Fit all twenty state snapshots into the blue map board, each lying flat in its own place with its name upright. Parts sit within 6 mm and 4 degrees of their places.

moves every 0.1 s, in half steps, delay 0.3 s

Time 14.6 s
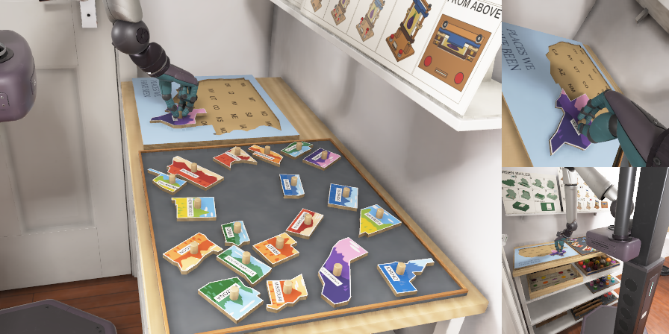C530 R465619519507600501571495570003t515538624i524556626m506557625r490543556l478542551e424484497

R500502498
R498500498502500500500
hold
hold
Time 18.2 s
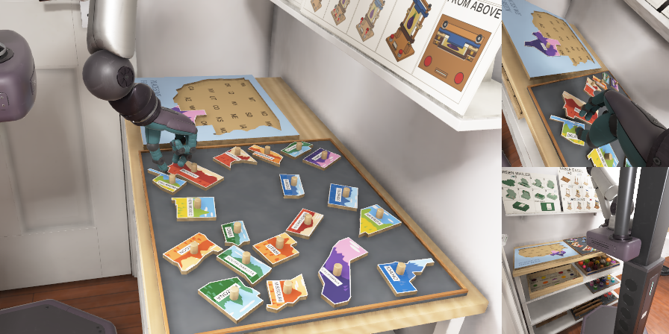C530 R470616449503600504570495572020t515529624i523565626m506565625r490540566l478539560e455484456

hold
hold
hold
hold
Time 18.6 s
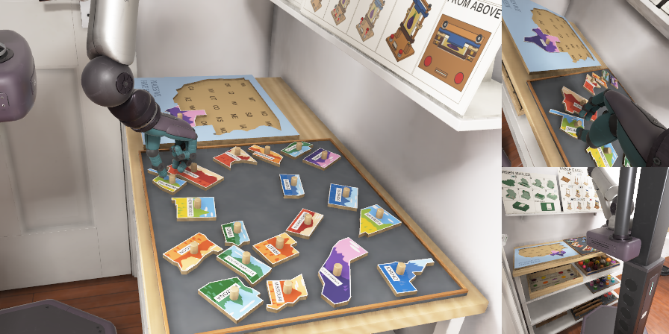C530 R470617447503600503570495572020t515529624i523565626m506565625r490540566l478539560e457486454

hold
R498498500
R498498502
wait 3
R498510498t500505500i500494500m500495500
R498520498
R498526498t500505500i500493499m500495500
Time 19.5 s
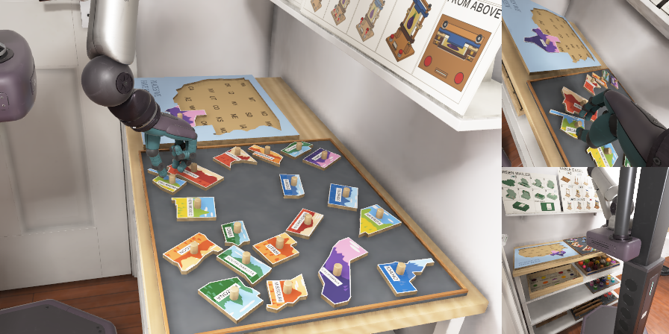C530 R470617448503600503570495572020t515529624i523565626m506565625r490540566l478539560e457485455

R500522498t500504500i500493499m500495500
Rt500504500m500495500
Rt500501500i500495500m500495500
Rt500503499i500500499m500499499
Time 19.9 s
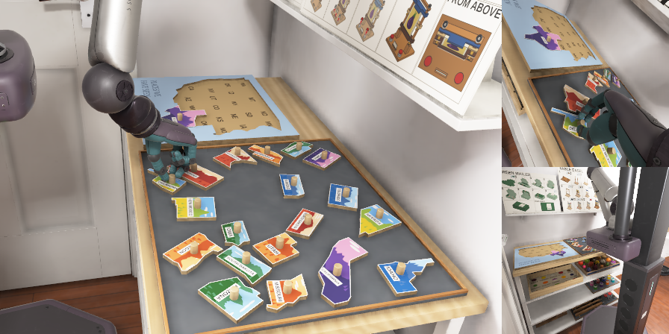C530 R470620447503600504570495572009t515535624i523557625m506559625r490540566l478539560e459488454

Rt501508497i499498499m500498498r500500498l501501498
Rt501511496i499498498m499497497r500500497
R498498500r500500497l501501497
R498488500i499495498m500495498r500500497
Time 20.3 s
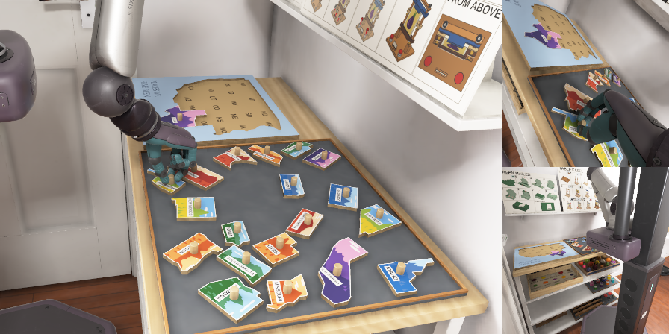C530 R470621447503600503570495572006t515535625i524555625m507557625r490540566l478539560e460490454

R498474500t500508498r500500497l500500498
R498464504r500500497l500500498
R500460510500504500500r500500497l500500498
R501468524500508500500
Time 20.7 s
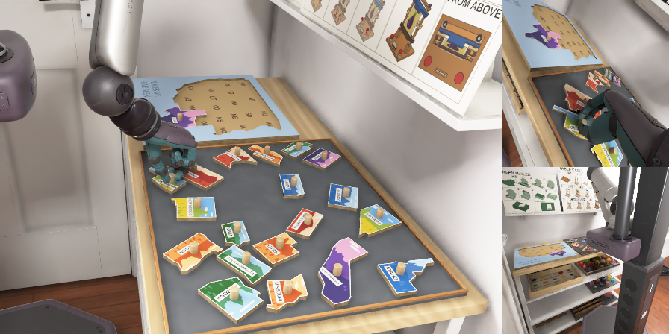C530 R470620447503600504570495572004t515537624i524555625m506557625r490540561l479540556e459488454

R506478542500514500500i499496499r500501497l500501498
R509488568498520500500
R512494587498526498500
R511498606498532498500r499501499l500501498e444486591
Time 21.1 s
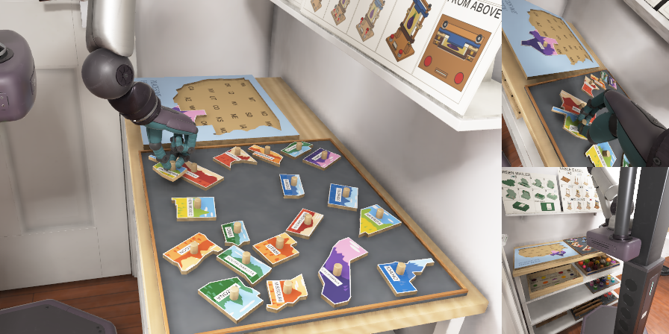C530 R471614451504600503573495569004t515537624i524555625m507557625r490540558l479540553e453482457

R512498614498536498500e433488599
R512498620498536500500e423492604
R514498619496538500500t501509497r500502499e415494600
R516498619496538498500e407502601
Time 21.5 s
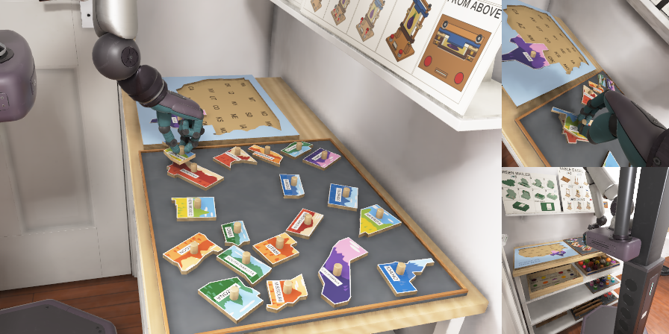C530 R473614466504600502582495557004t515537624i524555625m507557625r490541557l478541552e447479466

R516498617498538498500e399512601
R514498613498536498500
R513498605498534498500
R511498596498530500500
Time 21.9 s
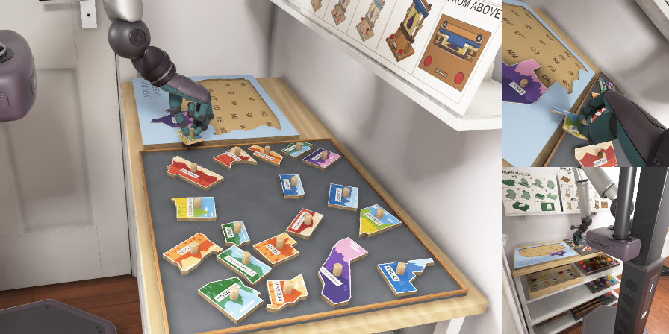C530 R477614489504600498594497535004t515537624i524555625m507557625r490543556l478542551e428478488

R510498586498526500500
R510498576500524498500
R509500566500520498500
R507504556500516498500
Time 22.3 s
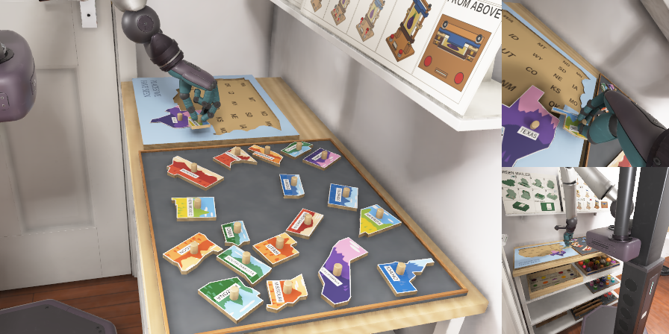C530 R479614507504600496599497516004t515537624i524555625m507557625r490543556l478542551e410485504

R506508544498514498500
R504510532498510498500
R501510522500508498500
R500508510
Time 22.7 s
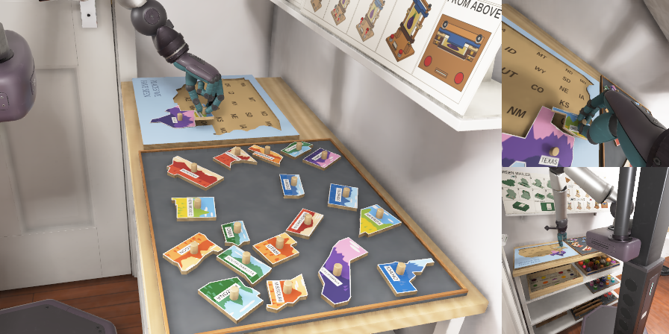C530 R480614518504600495600497505004t515537624i524555625m507557625r490543556l478542551e394496515

R502506502
hold
hold
hold
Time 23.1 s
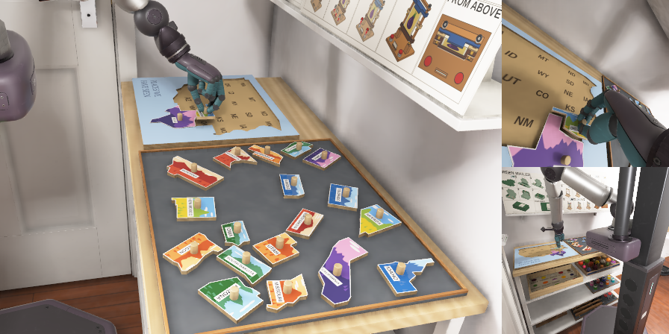C530 R481616521504600494600496502004t515537624i524555625m507557625r490543556l478542551e390502518

hold
hold
R498498496
hold
R498498496500500502500
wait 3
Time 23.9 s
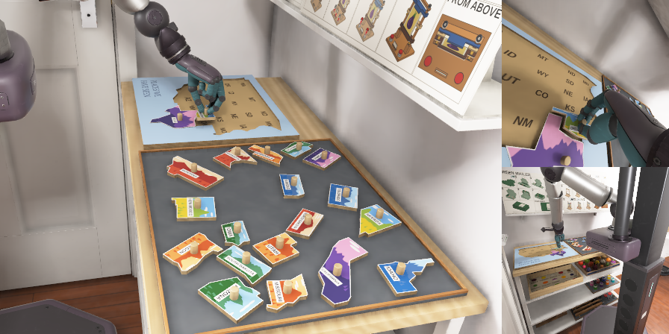C530 R481616520504600494600496502004t515537624i524555625m507557625r490543556l478542551e390502518

R498504496502502498500
R498508496
R498514496
R498514498
R500510500
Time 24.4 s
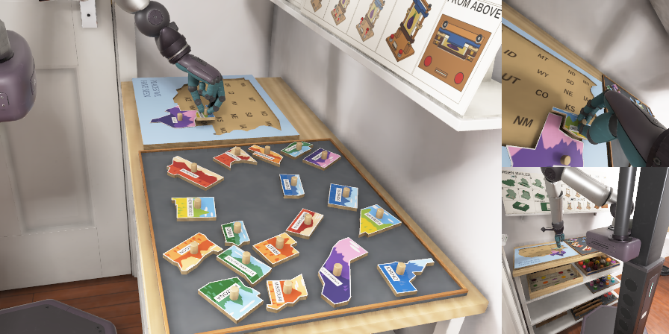C530 R481617520504600495600496501004t515537624i524555625m507557625r490543556l478542551e390502518

R498504502
hold
R498500500502500500500
R500504496506500500500
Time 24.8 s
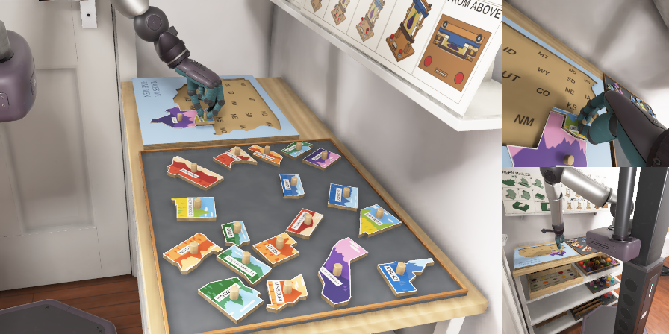C530 R480619520504600495600496501004t515537624i524555625m507557625r490543556l478542551e391504519

R498508494512500497500
R498510492
R498506492508500498500
hold
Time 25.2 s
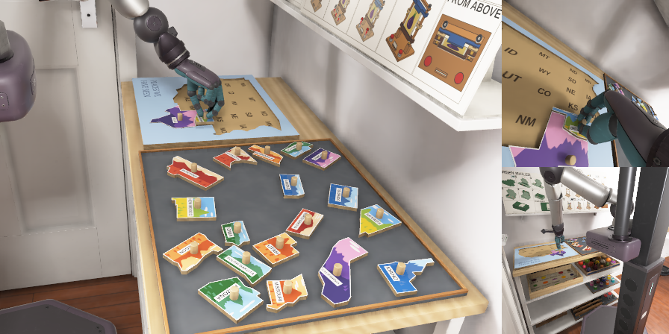C530 R480620521504600497600496501004t515537624i524555625m507557625r490543556l478542551e393502518

R498500496
hold
hold
Rt501504499i499498499m500497499
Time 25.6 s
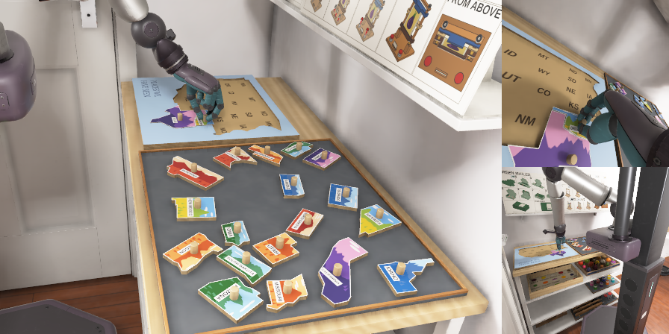C530 R480621520506600501600494501004t515537624i524555625m507557625r490543556l478542551e397500517

R498498498t500499500i500499500m500499500
Rt500498500i500502500m500502500
R498496498t500496500i500504500m500504500
R500488498t500493500i500509500m500507500r500499502l500499501
R500480496t500495500i500509500m500507500r500496504l501497503
R502474492t500497500i500505500m500503500r500499505l501498505
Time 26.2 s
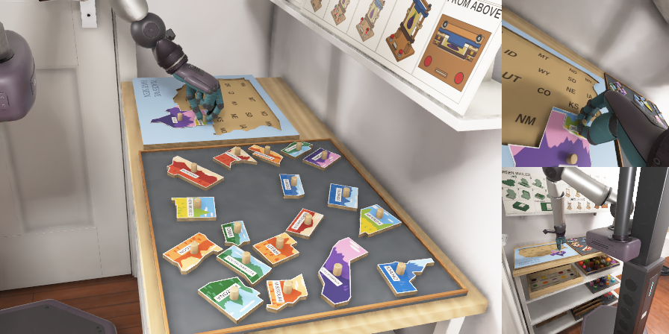C530 R480621520506600501600494501007t515535624i524556625m507559625r490543556l478542551e397500517

R503472486r500499503
R509476472r500501504l500500502
R514482455r500500504l500500503
R520492427
